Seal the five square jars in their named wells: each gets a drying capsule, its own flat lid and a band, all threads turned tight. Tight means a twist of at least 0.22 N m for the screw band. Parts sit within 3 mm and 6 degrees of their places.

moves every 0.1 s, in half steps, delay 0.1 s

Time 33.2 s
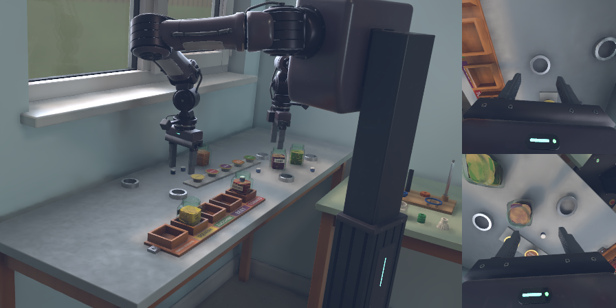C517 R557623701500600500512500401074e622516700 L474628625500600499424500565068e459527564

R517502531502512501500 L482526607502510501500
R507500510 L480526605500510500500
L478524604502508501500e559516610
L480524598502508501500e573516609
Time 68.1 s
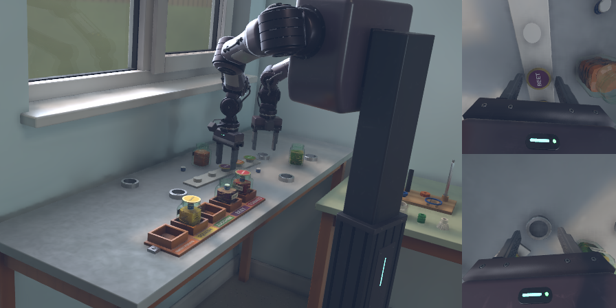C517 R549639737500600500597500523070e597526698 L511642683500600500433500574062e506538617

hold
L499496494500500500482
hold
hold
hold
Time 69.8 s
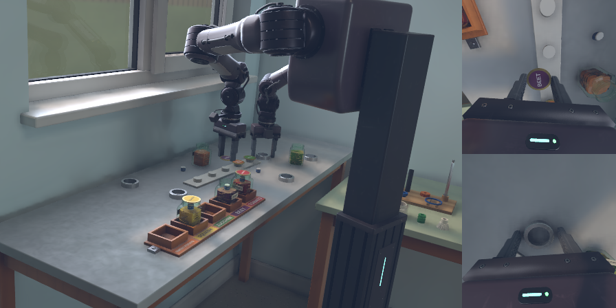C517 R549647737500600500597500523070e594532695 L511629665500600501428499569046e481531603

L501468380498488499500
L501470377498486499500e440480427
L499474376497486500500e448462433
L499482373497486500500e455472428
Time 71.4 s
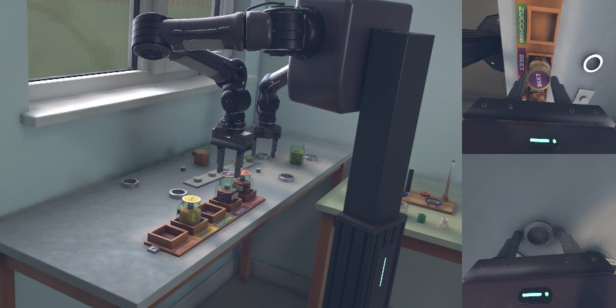C517 R549647737500600500597500523070e594532695 L511621602500600500414500551046e457525560

R501496496 L502500501
hold
hold
hold
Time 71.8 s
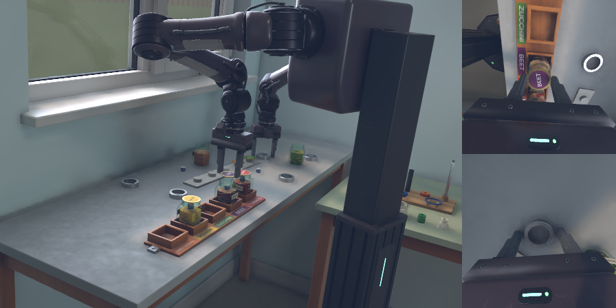C517 R549647737500600500597500523070e594532695 L511621603500600500414500551046e458525560

L500510497
L500520497
L500518497
L500512497
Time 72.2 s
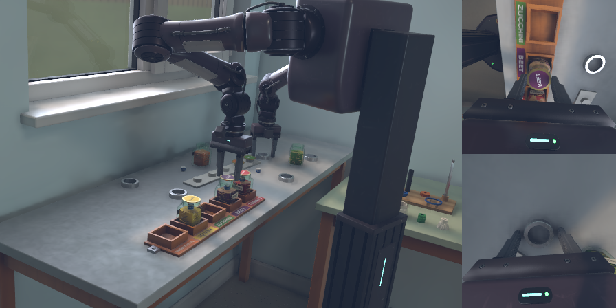C517 R549647737500600500597500523070e594532695 L510625602500600500414500551046e458527560

L501506498
hold
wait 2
R502498497500500500475 L501500498500500500524
hold
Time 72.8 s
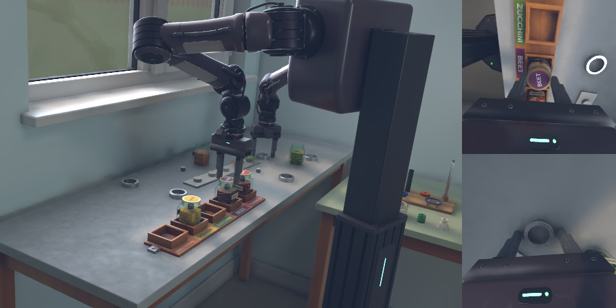C517 R549647737500600500597500523070e594532695 L510625602500600500414500551046e458527560

hold
hold
hold
hold
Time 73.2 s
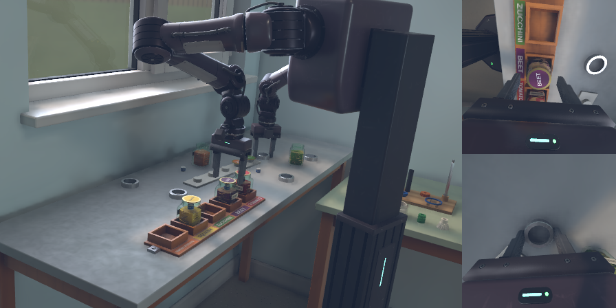C517 R549647737500600500597500523055e594532695 L510626602500600500414500551070e458527560

R501488498 L500492497
R501474496 L496478499500498500500
R499462482500490500500 L480470507501490498500
R494452458500472500500 L451472518500480500500
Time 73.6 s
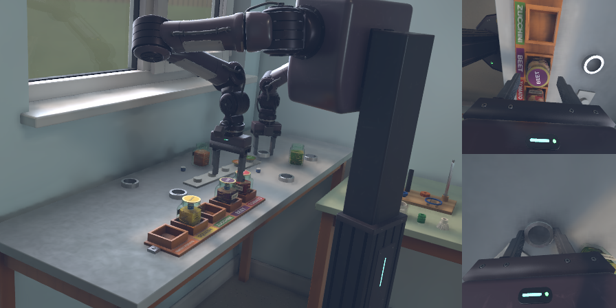C517 R548642735500600500596500526055e596528697 L508622603500600500412500548070e457525558

R487454432500454500500e524462511 L424488527500468500500
R477464405500436500500e518468506 L404510537500458500500
R475474388500424500500 L393526542500454500500
R475480385498422499500 L390532542500454500500e500504503
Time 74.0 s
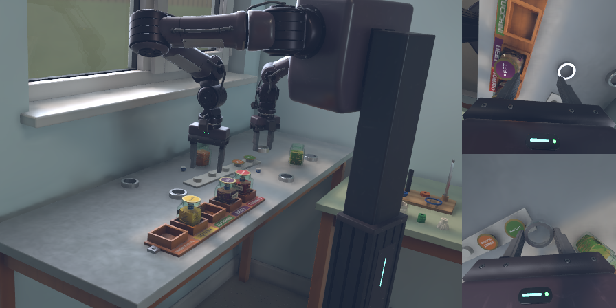C517 R544634716500600501574500567055e602519699 L488623612500600500402500519070e457523552

R475480385498422499500 L390532542502454501500e502508514
R476480383500420500500 L392532543502454501500e503512525
R477480382500420500500 L394532543502454501500e505516536
R476480383498422499500e463500489 L394532543502454501500e508520546
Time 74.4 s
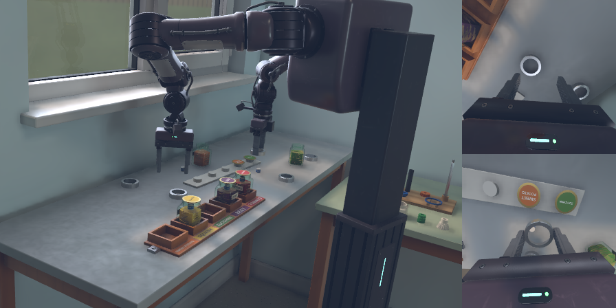C517 R538630690500600501521500598055e596513698 L463631621500600500401500483070e457525557

R476478386498422499500 L394532543502454501500
R477480385498422499500 L397532542499456502500
R475480385500422500500 L415526533499464502500
R475480385499422502500 L443518522502474501500
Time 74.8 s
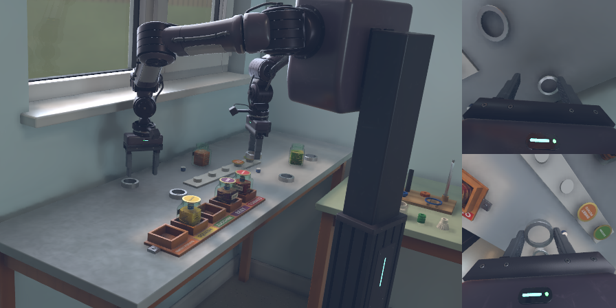C517 R533626668500600500468500595055e588513695 L443637630501600499411500455070e459529566

R477478382499420502500 L467508513502484501500
R479480383500420500500
R477484385500422500500 L503496500500500503500
R477492389498424499500
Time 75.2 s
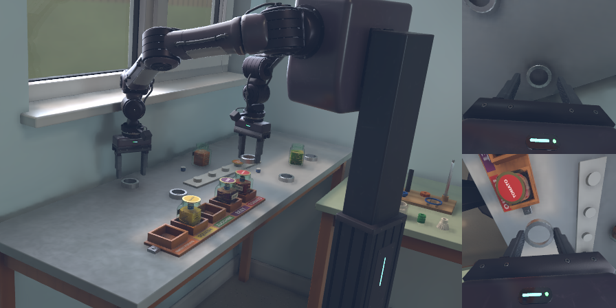C517 R527622642500600500418500558055e571509686 L436639632501600500415501447070e462533573

R482498408498436499500
R487500435499456502500
R494500462499476502500
R501500486500490500500 L504498501
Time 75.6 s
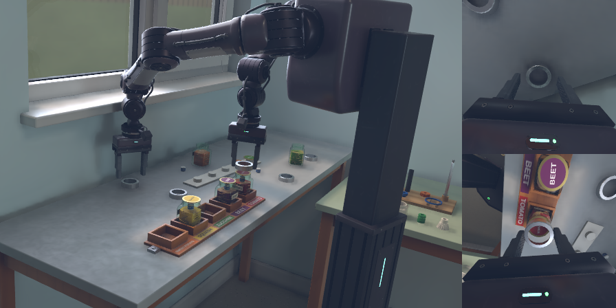C517 R523622623500600500402500517055e556509673 L436639632500600500415500447070e462532573

hold
hold
hold
hold
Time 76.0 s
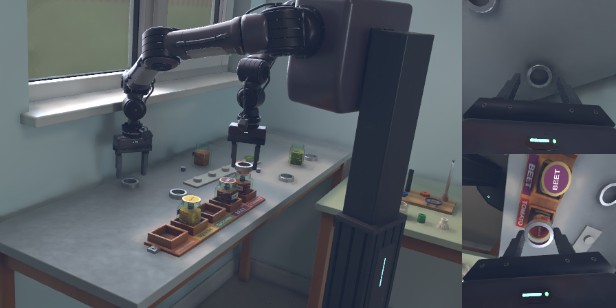C517 R523622623500600500401500516055e556509672 L436639632500600500415500447070e462532573

hold
R503500502 L504496501
hold
R503500502
hold
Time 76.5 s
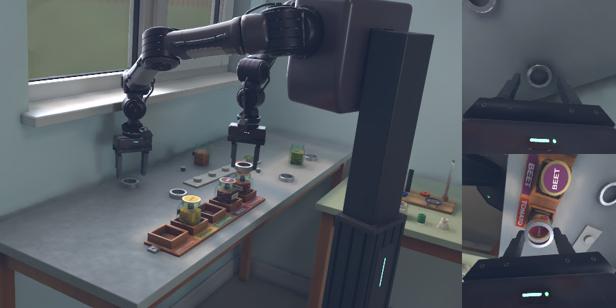C517 R523622623500600500401500516055e556509672 L436639632500600500415500447070e462532573

hold
L499510502502500501500
L496522505502500504500
L499532502
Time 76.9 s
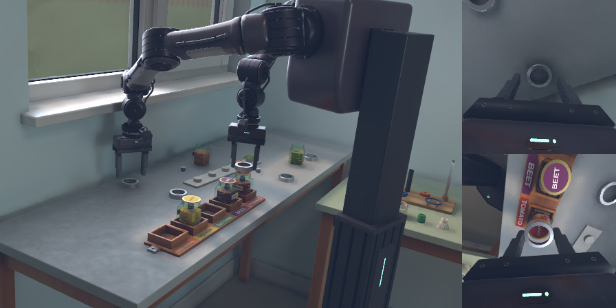C517 R523622623500600500401500516055e556509672 L436641633499600501415500447070e463534574

L503534500
L503520500
L503504500
hold
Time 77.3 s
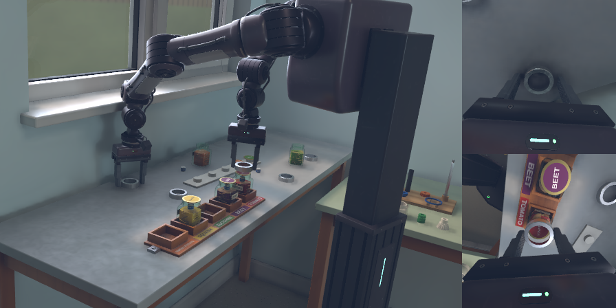C517 R523622623501600500401500516055e556509672 L435647633498600501415499447070e465537576

hold
hold
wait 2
L504496501
hold
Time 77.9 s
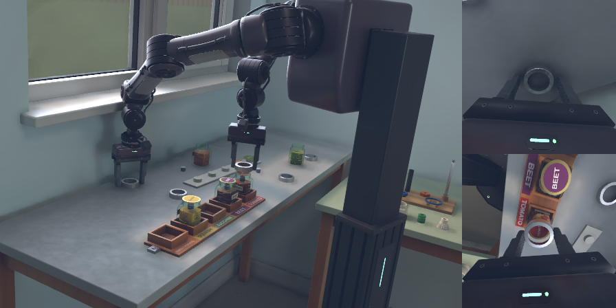C517 R523622623501600500401500516055e556509672 L435647633498600501415499447070e465537576

hold
hold
L504498498500500500475
hold
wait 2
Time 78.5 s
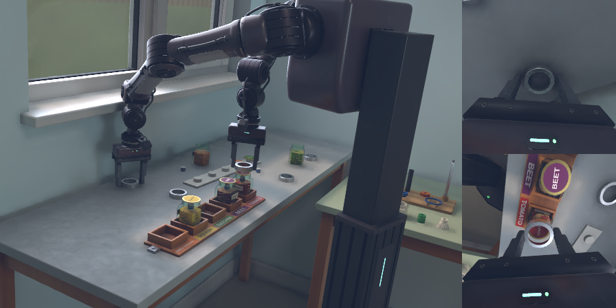C517 R523622623501600500401500516055e556509672 L435647633498600501415499447055e465537576

hold
hold
L503492500
L503486500
L505478496
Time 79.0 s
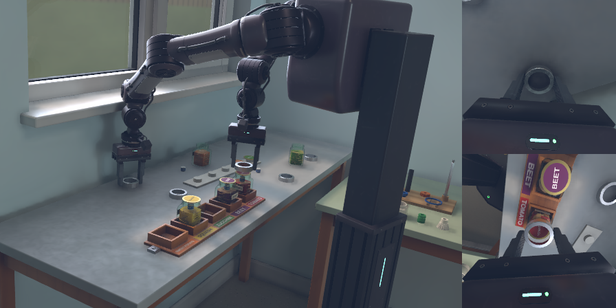C517 R523622623501600500401500516055e556509672 L435646634498600501415499447055e464536576

L510474493500500497500
L510478493498500496500
hold
hold
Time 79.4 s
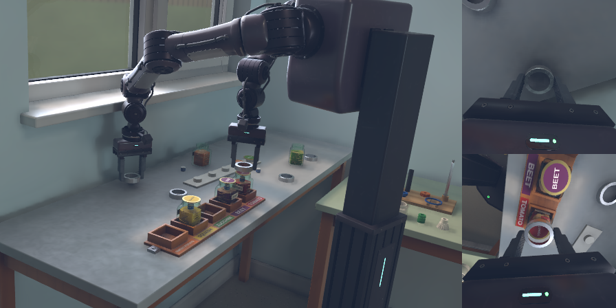C517 R523622623500600500401500516055e556509672 L436642633500600500415500447055e463534574

hold
R503504500
R503512500
R503514500
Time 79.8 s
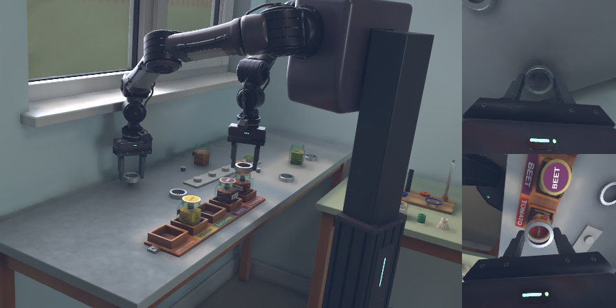C517 R523623623501600500401501516055e556510672 L436642633500600500415500447055e463534574

R503514500
hold
hold
hold
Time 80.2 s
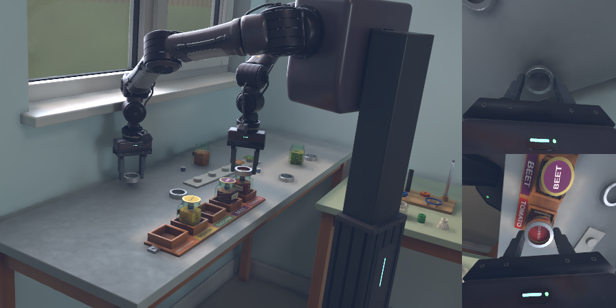C517 R523625623501600500401501516055e556511672 L436642633500600500415500447055e463534574

R503500500499500502515
hold
hold
R503498500
hold
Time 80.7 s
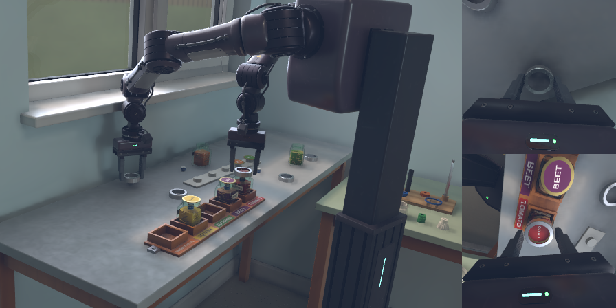C517 R523626623500600500401500516070e556511672 L436642633500600500415500447055e463534574

hold
R503490502
R505478504500502500500
R514466518500512500500
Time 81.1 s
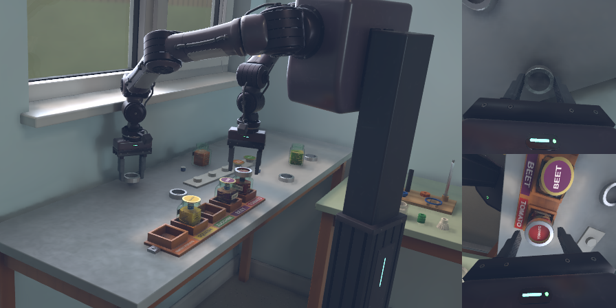C517 R523624623500600500401500517070e557510673 L436642633500600500415500447055e463534574

R530458543500528500500e538468536 L504496498
R545464570500544500500 Le503496510
R559482590500558500500
R566496601500566500500
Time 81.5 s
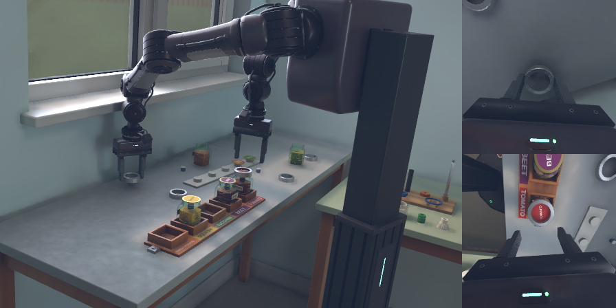C517 R530616635500600500409500542070e570504685 L436642632500600500415500447055e463533574

R568500605500568500500
R567500604500568500500
R567500604501566498500e623516546
R567500604501566498500e623524533
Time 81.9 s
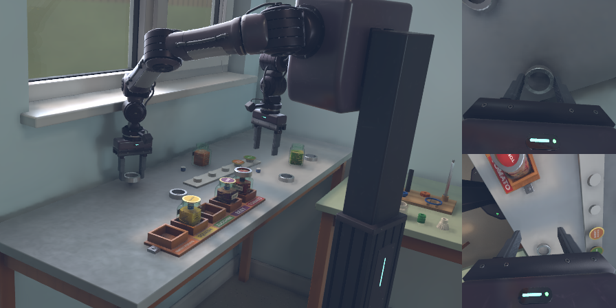C517 R543617656499600499438500578070e589504695 L436642633500600500415500447055e463534574

R567500604500568500500e625528520
R568500605500568500500e618528507
R570502606501568498500e605514497
R567500604501566498500e583506490
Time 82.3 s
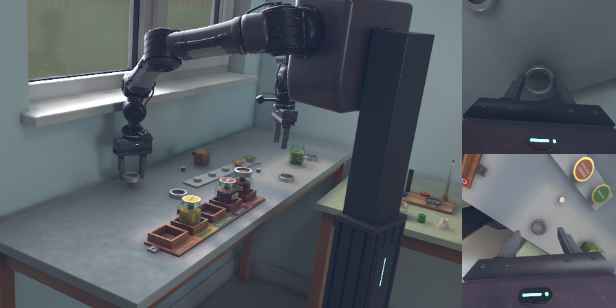C517 R559617683500600499492501600070e624510700 L437642633500600500415500447055e463534574

R564500604503566500500e573502487
R564500604502568501500
R565500603500568500500 L501498498
R567500604501568498500
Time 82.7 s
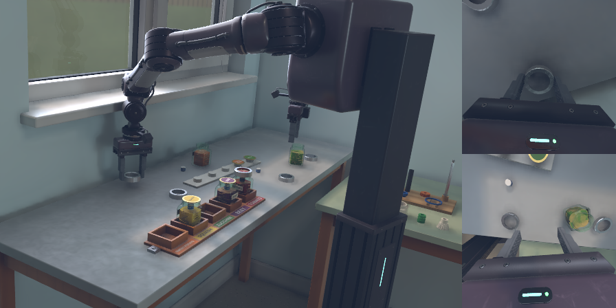C517 R574617706500600500544501590070e639511696 L437642633500600500415500447055e463533574

R565498603501566498500
R564500601500566500500
R562502600502564501500
R554518587501556498500
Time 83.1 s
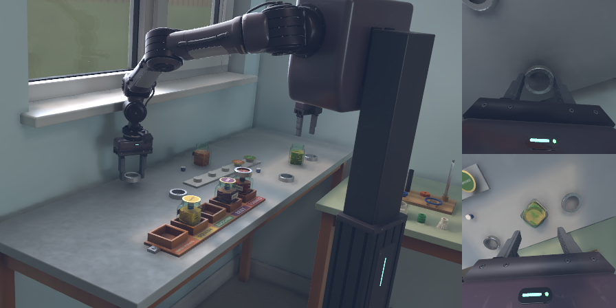C517 R588618730500600499583501556070e644513694 L437642633500600500415500447055e463533574

R541542564501544498500e465512513
R528562546503530500500
R517576531503520500500
R510574513500512500500
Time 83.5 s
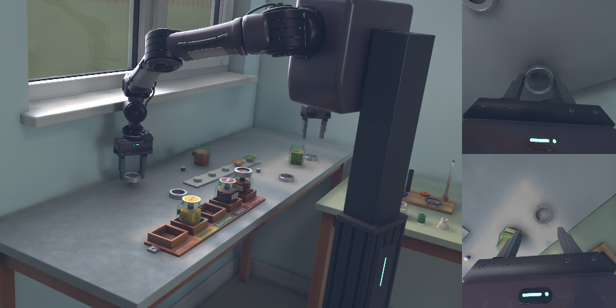C517 R596627743500600500595500530070e639516696 L437642633500600500415500447055e463534574

R506554505500506500500
R503528502503502500500
R501508498
hold
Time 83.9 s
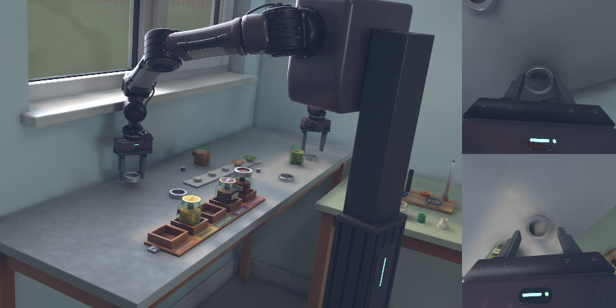C517 R598639746500600500597500523070e633523698 L437642633500600500415500447055e463534574

hold
hold
hold
hold
R499498494
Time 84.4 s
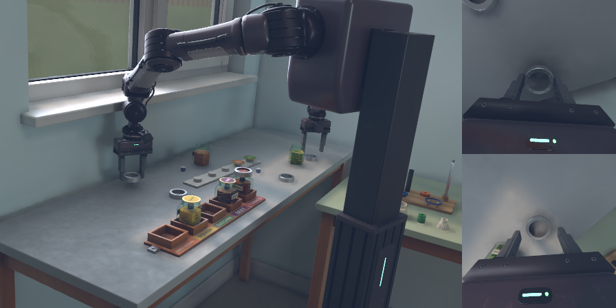C517 R598639746500600500597500524070e633523698 L437642633500600500415500447055e463534574

R498496493
R498496496
hold
hold
R502516497
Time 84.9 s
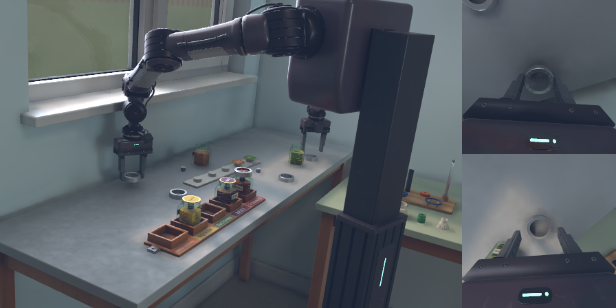C517 R598639746500600500597500524070e633523698 L437642633500600500415500447055e463534574

R502534497
R500534497
R500524497
R501512498
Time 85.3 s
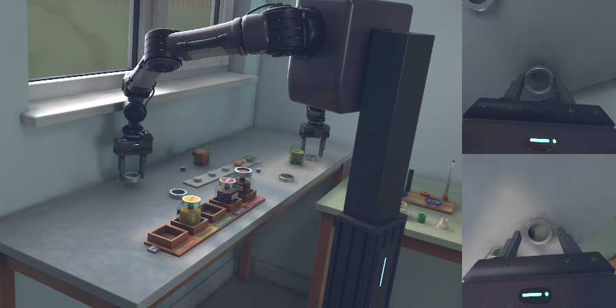C517 R598645746500600500597500524070e630526698 L437642633500600500415500447055e463534574

hold
hold
R500496497500500500475
R500498497
hold
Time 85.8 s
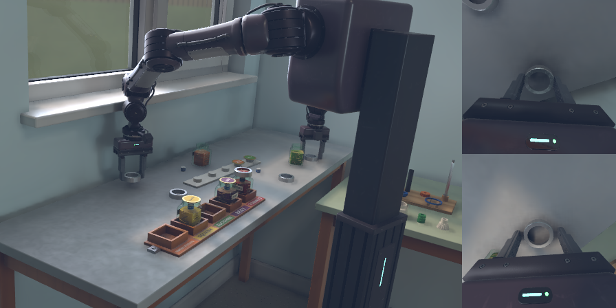C517 R598647746500600500597500524070e629527698 L437642633500600500415500447055e463534574

hold
hold
hold
hold
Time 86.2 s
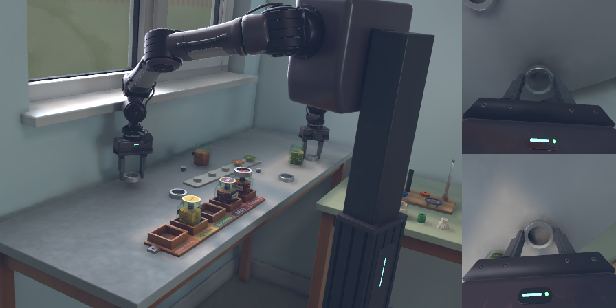C517 R598647746500600500597500524055e629527698 L437642633500600500415500447055e463534574

hold
R500494497 L502498494
R500482497 L512494481
R499464494 L524486465500498500500
R498438489500498500500 L540476438500496500500
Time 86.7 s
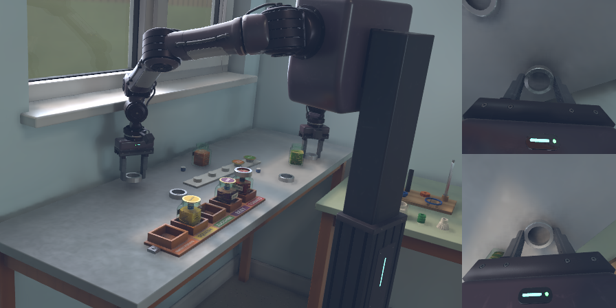C517 R598644746500600500597500524055e631525698 L439641630500600500416500446055e461532569

R493416482500492500500 L557468415500496500500e478472407
R489408474500488500500 L566464404500496500500
R484412465500484500500 L568464401501494498500
R470432450498472499500 L567466403501494498500
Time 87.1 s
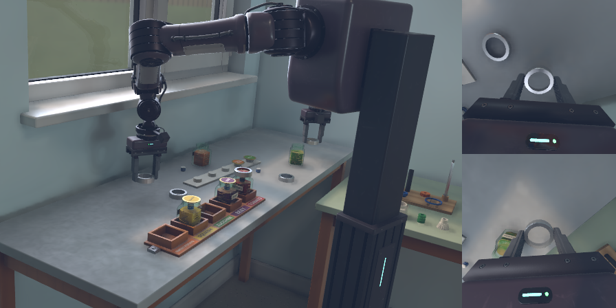C517 R595625741500600501595500532055e641516696 L453633610499600501418500443055e457527545

R457454432498460499500e508478496 L567468405498496499500
R446476413500452500500e498484499 L567466405498496499500
R441492400500444500500e492490504 L567466405498494499500
R438498393500440500500e478494509 L568466404
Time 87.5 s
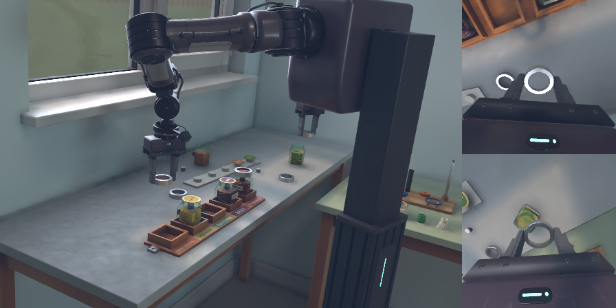C517 R584618723500600501577499564055e643512695 L468625589499600500420499440055e462522523

R437500394499442502500e463494512 L570470402500496497500
R437500394497442500500 L568482404501494498500
R439498395498442499500 L564494410500494500500
R438500397500442500500 L548500431
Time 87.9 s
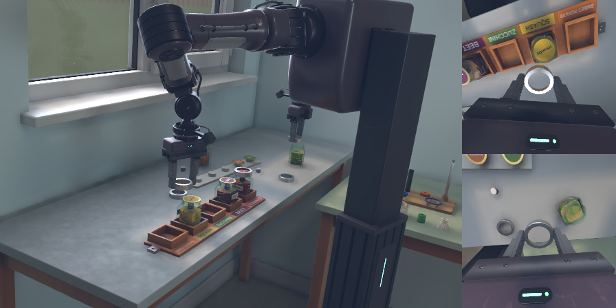C517 R570618699500600500540500592055e633511698 L483621568500600500423500436055e473517502

R438500397499440502500 L531504456
R438500397499440502500e412498510 L516504479
R438500397500442500500e402496506 L505500494500498500500
R438498397500442500500e391502497
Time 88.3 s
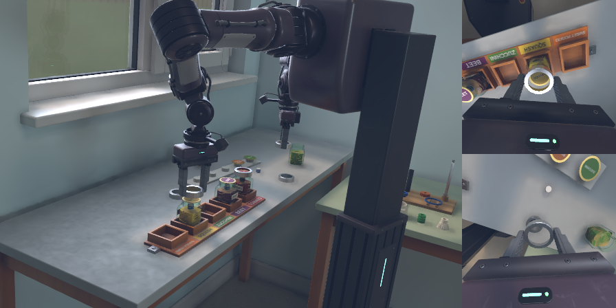C517 R555619676500600500495500600055e614511700 L487622562500600500423500436055e478515497

R439498395500442500500e390506489
R442500395499442502500e386508478 L503500500
R440500397499442502500e384506467
R439498395499442502500
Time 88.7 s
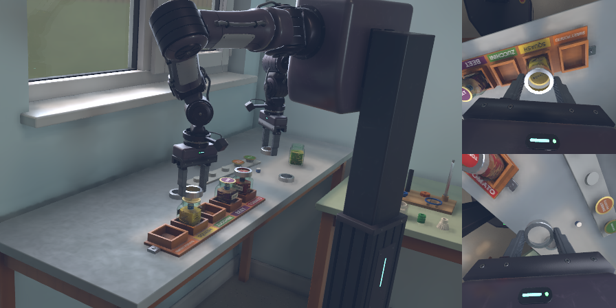C517 R543619656500600500456500590055e595512698 L487622562500600500423500436055e477515497

R440498397500442500500
R440498397500442500500
R439498398500442500500
R440500397499442502500
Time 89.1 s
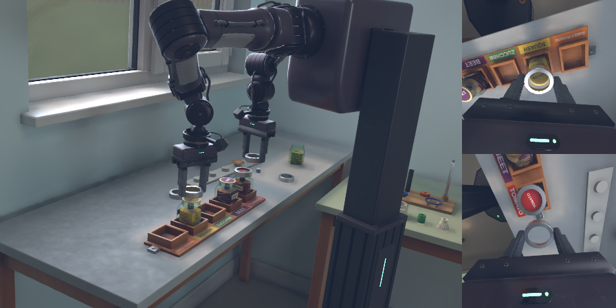C517 R529619632501600500421500561055e570513686 L487622562500600500423500436055e477515498

R442500398499442502500
R446504403500444500500
R448510410499448502500
R460514434499462502500e466528439
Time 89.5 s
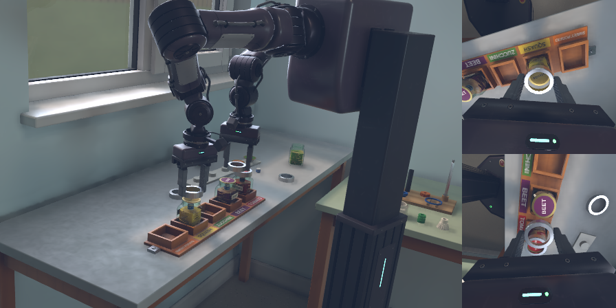C517 R514620607500600500401500516055e549515662 L487622562500600500423500436055e477515498

R478512460499476502500e482538464
R493506482e495524486
hold
R503500502500500500500
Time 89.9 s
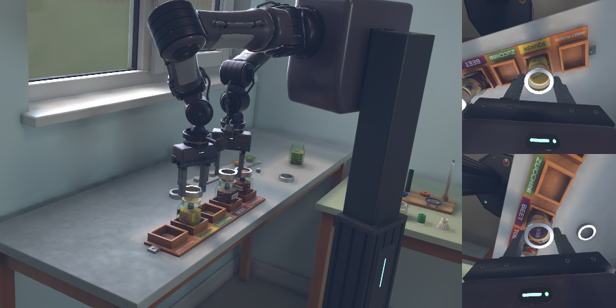C517 R510622602500600500400500506055e547520658 L487622562500600500423500436055e477515498

hold
hold
hold
R503498500
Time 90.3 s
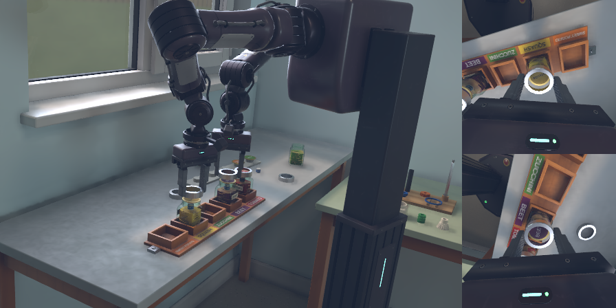C517 R510622602500600500400500505055e547520657 L487622562500600500424500436055e477515498

R504498501
R505498504 L502500501
hold
R504500501
hold
